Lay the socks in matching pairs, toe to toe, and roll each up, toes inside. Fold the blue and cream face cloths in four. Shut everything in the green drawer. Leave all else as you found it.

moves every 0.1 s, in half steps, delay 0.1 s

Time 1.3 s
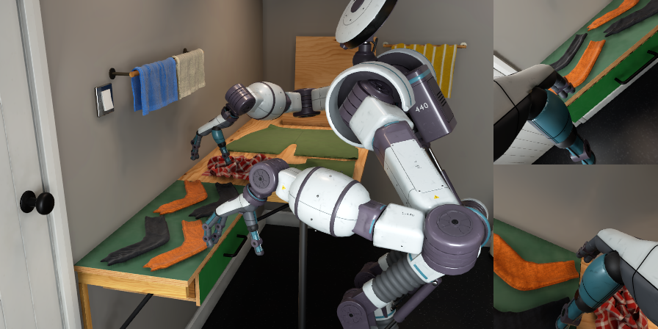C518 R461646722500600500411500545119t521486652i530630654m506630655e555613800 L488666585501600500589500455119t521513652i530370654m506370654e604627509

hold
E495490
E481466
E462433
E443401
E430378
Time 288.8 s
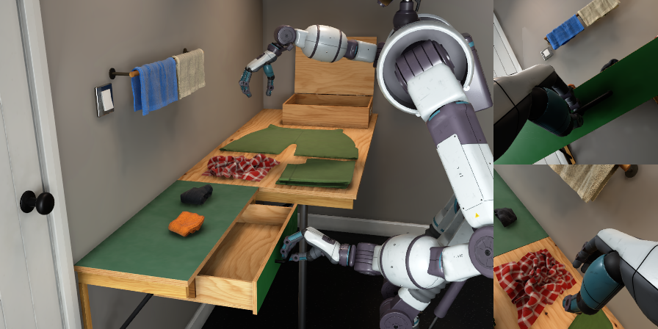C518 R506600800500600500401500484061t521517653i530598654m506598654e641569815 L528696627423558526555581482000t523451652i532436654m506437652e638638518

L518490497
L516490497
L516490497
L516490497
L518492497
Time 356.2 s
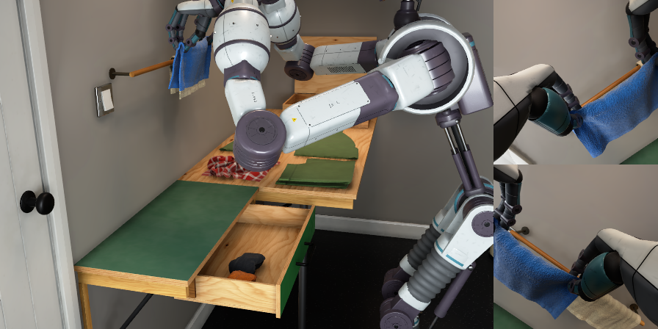C518 R464536695458591505410458511001t522547653i530568655m506568654e547568773 L451539648462591518582542462000t522450652i529428655m506431653e504584549

hold
hold
hold
hold
hold
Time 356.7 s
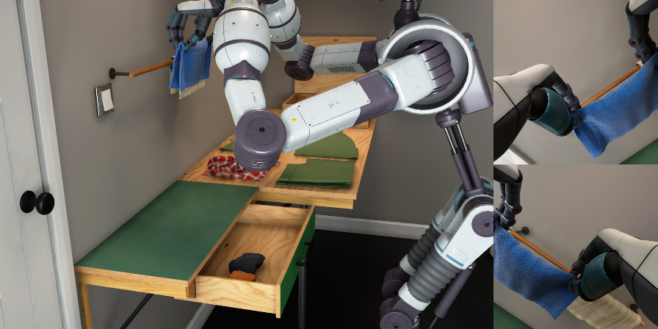C518 R464536695458591505410458511001t522547653i530568655m506568654e547568773 L451539648462591518582542462000t522450652i529428655m506431653e504584549

hold
hold
hold
hold
hold
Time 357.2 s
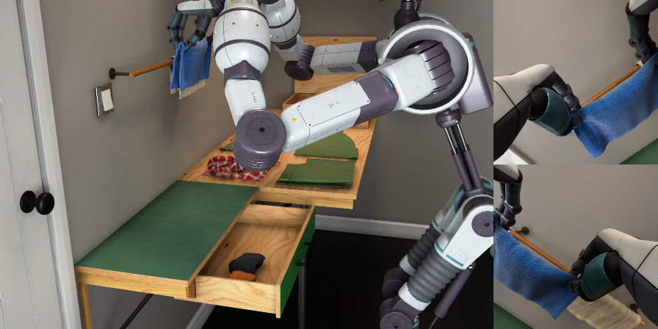C518 R464536695458591505410458511001t522547653i530568655m506568654e547568773 L451539648462591518582542462000t522450652i529428655m506431653e504584549

hold
hold
hold
hold
hold
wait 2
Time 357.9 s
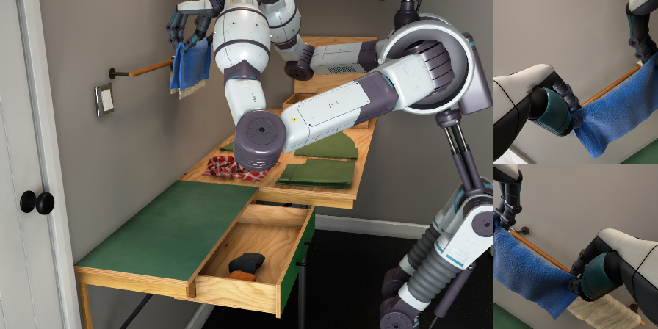C518 R464536695458591505410458511001t522547653i530568655m506568654e547568773 L451539648462591518582542462000t522450652i529428655m506431653e504584549

hold
hold
hold
hold
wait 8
R500514498 L500512498
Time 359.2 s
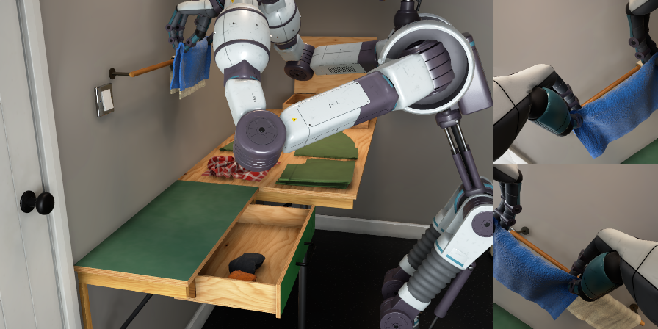C518 R464536695458591505410458511001t522547653i530568655m506568654e547568773 L451539648462591518582542462000t522450652i529428655m506431653e504584549

R502528498 L502526498
R502548498e514526509 L502546498498498500500
R502560498 L501560496
R502568498 L501570496
R499572496 L501572496
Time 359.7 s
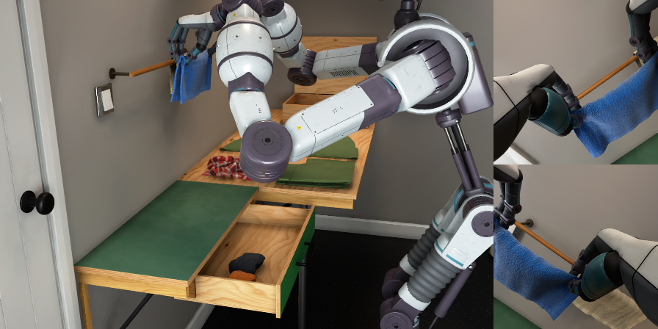C518 R464548694458591505410458511001t522547653i530568655m506568654e550573775 L451550647462591517582542462000t522450652i529428655m506431653e507589546

R497572497 L497572497
R498574498e525540511 L496574499
R494574501 L492574500
R491572504 L490572502
R486574503 L487572505e529532483
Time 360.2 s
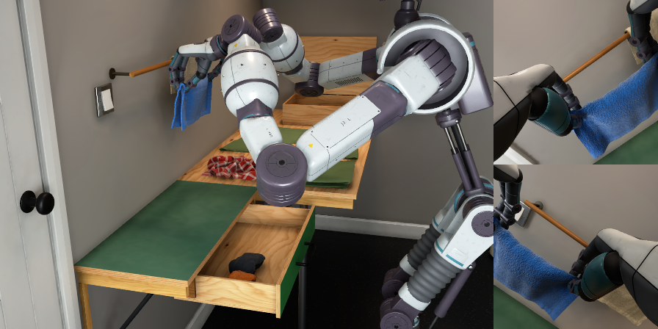C518 R463568694458591505410458511001t522547653i530568655m506568654e556585777 L450570646462591517582542462000t522450652i529428655m506431653e516601539

R484574503 L483574506e528530486
R483572506 L480574504
R481572508 L480572504
R479572507500498500500e523532503 L481570506
R480570504e521528503 L481572506
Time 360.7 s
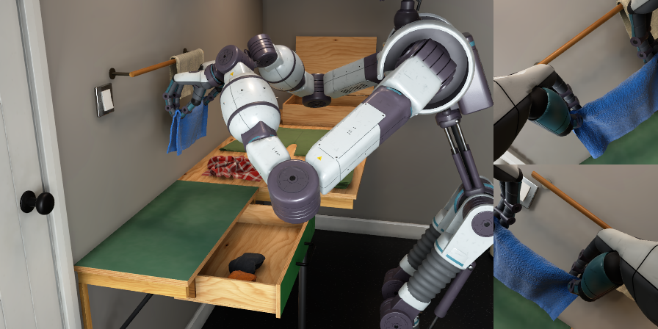C518 R458588695458591505410458511001t522547653i530568655m506568654e562596777 L445590648462591517583542462000t522450652i529428655m506431653e523610536

R479570507e520530500 L479570507
R477570507e518532496 L477568507
R475568508e515528495 L473568506
R473570508e515528493 L473570508
R471568508e513526493 L473568508
